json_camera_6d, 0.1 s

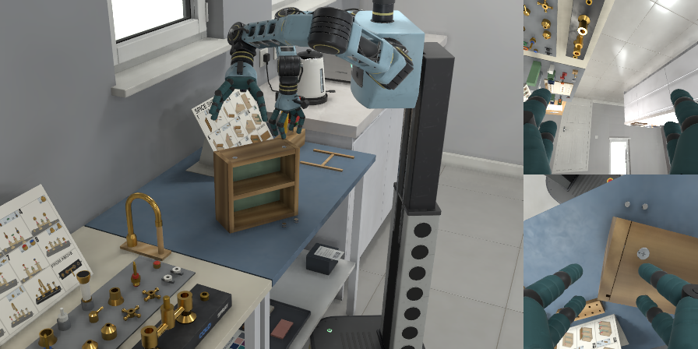R 85 -145 2066, 0 90 43, -74 29 -61, 53, tips 19 -35 131, 19 35 131, -19 35 131, -19 -35 131. L -58 -157 1590, -5 94 -32, 100 3 -6, 112, tips 19 66 131, 19 -66 131, -19 -66 131, -19 65 132. Base. Camera 1869, 0 -90 -43
{"right": {"position": [0.085, -0.145, 2.066], "rotation": [0.675, 0.316, -0.666, -0.737, 0.289, -0.610], "gripper": 0.053, "thumb": [0.019, -0.035, 0.131], "index": [0.019, 0.035, 0.131], "middle": [-0.019, 0.035, 0.131], "ring": [-0.019, -0.035, 0.131]}, "left": {"position": [-0.058, -0.157, 1.590], "rotation": [0.049, 0.326, 0.944, 0.998, 0.028, -0.061], "gripper": 0.112, "thumb": [0.019, 0.066, 0.131], "index": [0.019, -0.066, 0.131], "middle": [-0.019, -0.066, 0.131], "ring": [-0.019, 0.065, 0.132]}, "base": [0.000, 0.000, 0.000]}

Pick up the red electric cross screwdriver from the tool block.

{"right": {"position": [0.093, -0.176, 2.133], "rotation": [0.449, 0.386, -0.806, -0.893, 0.195, -0.405], "gripper": 0.053, "thumb": [0.019, -0.035, 0.131], "index": [0.019, 0.035, 0.131], "middle": [-0.019, 0.035, 0.131], "ring": [-0.019, -0.035, 0.131]}, "left": {"position": [-0.058, -0.158, 1.590], "rotation": [0.049, 0.328, 0.944, 0.998, 0.028, -0.061], "gripper": 0.111, "thumb": [0.019, 0.065, 0.131], "index": [0.019, -0.066, 0.131], "middle": [-0.019, -0.066, 0.131], "ring": [-0.019, 0.066, 0.131]}, "base": [0.000, 0.000, 0.000]}
